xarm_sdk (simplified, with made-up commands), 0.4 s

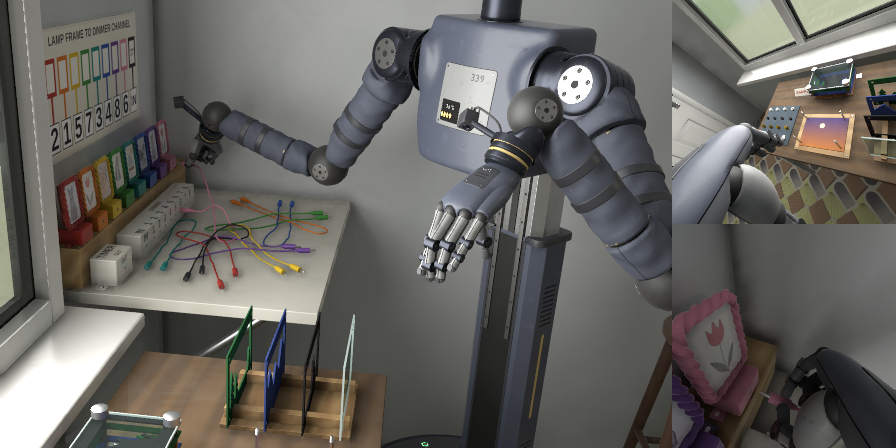R 259 -820 93, 34 -33 -88, -69 -72 0, 0, tips 18 35 106, 19 57 108, 7 45 63, -10 43 56, -22 42 51. L 423 292 261, 0 0 -100, -100 0 0, 96, tips 15 12 123, 21 -106 124, 4 -106 125, -13 -107 122, -28 -104 102. Base. Camera 1149 934 646, -59 -74 -34, -79 61 5
right.set_servo_cartesian([259.2, -819.7, 92.8, 179.9, -28.4, -43.8])
right.set_gripper_position(3)
right.move_thumb(17.5, 35.3, 106.3)
right.move_index(18.8, 56.7, 108.3)
right.move_middle(6.8, 44.6, 63.0)
right.move_ring(-9.8, 42.5, 56.0)
right.move_little(-22.0, 41.7, 51.0)
left.set_servo_cartesian([422.6, 291.5, 260.6, 180.0, 0.0, -90.0])
left.set_gripper_position(850)
left.move_thumb(15.1, 12.0, 123.1)
left.move_index(21.1, -105.7, 124.2)
left.move_middle(4.0, -106.2, 125.3)
left.move_ring(-12.5, -106.9, 121.5)
left.move_little(-28.1, -104.4, 102.2)
base.move(0.0, 0.0, 0.0)

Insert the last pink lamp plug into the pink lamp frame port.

right.set_servo_cartesian([267.9, -827.1, 92.8, 179.9, -22.9, -43.5])
right.set_gripper_position(0)
right.move_thumb(17.6, 39.4, 104.3)
right.move_index(19.5, 52.7, 106.2)
right.move_middle(6.8, 44.4, 63.5)
right.move_ring(-9.9, 42.7, 55.9)
right.move_little(-21.6, 41.7, 50.9)
left.set_servo_cartesian([422.7, 291.6, 260.5, 180.0, 0.0, -90.0])
